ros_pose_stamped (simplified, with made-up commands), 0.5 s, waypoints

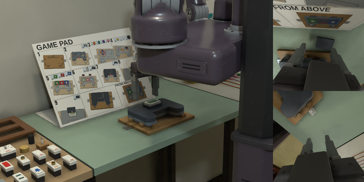R 229 -273 123, 0 1 -100, 74 -68 0, 38. L 379 -169 55, 0 2 -100, -36 -93 -2, 72. Base. Camera -493 962 546, 60 -74 -32, -78 -62 -4
right_pose: {position: {x: 0.2292, y: -0.2734, z: 0.1229}, orientation: {x: -0.915, y: -0.403, z: -0.003, w: 0.002}}
right_gripper: {position: 0.0381}
left_pose: {position: {x: 0.3790, y: -0.1692, z: 0.0549}, orientation: {x: -0.983, y: 0.182, z: 0.003, w: 0.008}}
left_gripper: {position: 0.0718}
base: {forward: 0.0000, left: 0.0000, turn_left: 0.000}

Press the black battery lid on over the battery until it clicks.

right_pose: {position: {x: 0.2295, y: -0.2743, z: 0.1211}, orientation: {x: -0.916, y: -0.401, z: 0.002, w: -0.002}}
left_pose: {position: {x: 0.3762, y: -0.1905, z: 0.0419}, orientation: {x: -0.983, y: 0.182, z: 0.001, w: 0.001}}
base: {forward: 0.0001, left: -0.0001, turn_left: 0.000}
